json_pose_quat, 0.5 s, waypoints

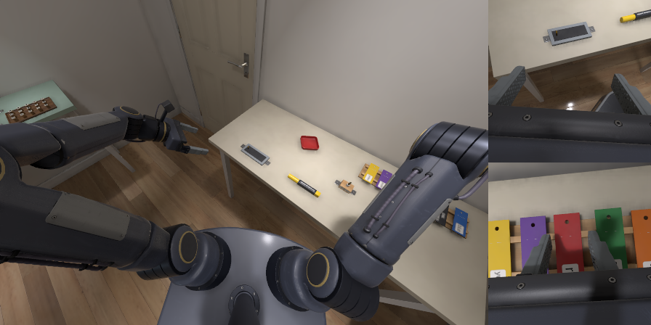R 470 -628 56, 48 -31 -82, -55 -83 0, 46. L 420 235 233, 43 -61 -67, -81 -58 1, 110. Base. Camera 43 10 683, 56 8 -83, 15 -99 0
{"right": {"position": [0.470, -0.628, 0.056], "rotation": [0.085, 0.914, -0.275, 0.285], "gripper": 0.046}, "left": {"position": [0.420, 0.235, 0.233], "rotation": [0.190, 0.814, -0.415, 0.359], "gripper": 0.110}, "base": [0.000, 0.000, 0.000]}

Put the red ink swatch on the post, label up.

{"right": {"position": [0.472, -0.627, 0.029], "rotation": [0.085, 0.914, -0.274, 0.287]}, "left": {"rotation": [0.190, 0.814, -0.415, 0.360]}}
